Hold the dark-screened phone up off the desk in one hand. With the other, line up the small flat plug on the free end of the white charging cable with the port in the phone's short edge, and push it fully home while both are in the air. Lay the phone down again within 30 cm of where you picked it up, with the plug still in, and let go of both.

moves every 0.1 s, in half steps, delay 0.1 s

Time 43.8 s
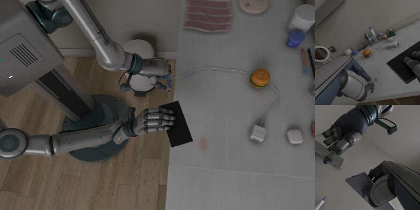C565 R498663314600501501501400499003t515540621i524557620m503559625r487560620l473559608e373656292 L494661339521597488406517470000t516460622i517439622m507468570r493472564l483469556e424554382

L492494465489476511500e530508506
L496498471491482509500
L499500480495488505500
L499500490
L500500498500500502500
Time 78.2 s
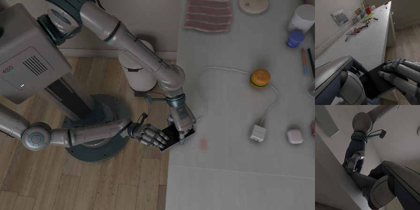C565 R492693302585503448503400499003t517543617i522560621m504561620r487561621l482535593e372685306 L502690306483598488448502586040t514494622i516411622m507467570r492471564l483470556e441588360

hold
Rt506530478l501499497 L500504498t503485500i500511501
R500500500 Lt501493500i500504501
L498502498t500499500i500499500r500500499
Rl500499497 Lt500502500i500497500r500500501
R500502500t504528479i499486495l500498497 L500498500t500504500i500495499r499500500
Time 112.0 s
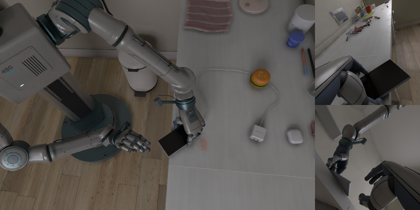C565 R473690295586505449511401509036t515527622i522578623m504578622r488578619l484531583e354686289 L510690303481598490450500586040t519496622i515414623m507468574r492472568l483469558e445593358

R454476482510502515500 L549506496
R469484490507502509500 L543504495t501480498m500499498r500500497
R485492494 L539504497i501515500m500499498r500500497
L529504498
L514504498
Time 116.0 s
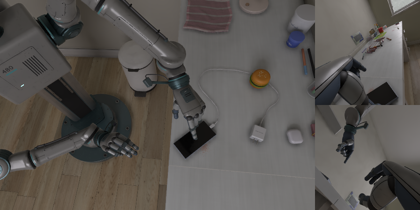C565 R464687291584517448521402502036t515527622i522578623m504578622r488578619l484531583e341684280 L508662304498593463446530579056t515504622i515401620m506463586r492468578l482468570e438578373

L484484502493498495500
L494494499
hold
hold
hold
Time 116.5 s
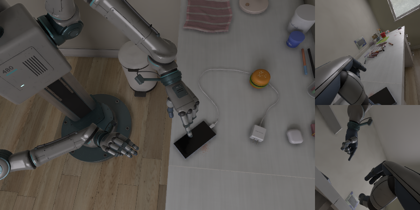C565 R464687291584517448521402502036t515527622i522578623m504578622r488578619l484531583e341684280 L505659304502591459446535577056t515504622i515401620m506463586r492468578l482468570e434575378

hold
hold
hold
hold
hold
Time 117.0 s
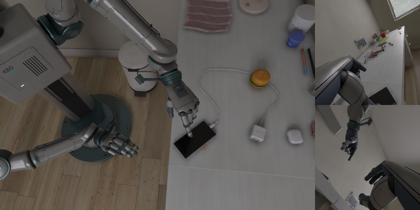C565 R464687291584517448521402502036t515527622i522578623m504578622r488578619l484531583e341684280 L505659304502591459447535577056t515504622i515401620m506463586r492468578l482468570e434575378

hold
hold
hold
hold
hold
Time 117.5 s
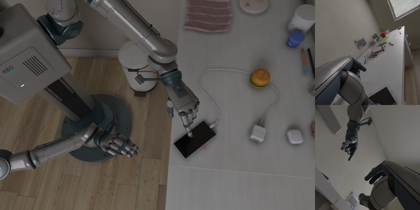C565 R464687291584517448521402502036t515527622i522578623m504578622r488578619l484531583e341684280 L505659304502591459447535577056t515504622i515401620m506463586r492468578l482468570e434575378

done
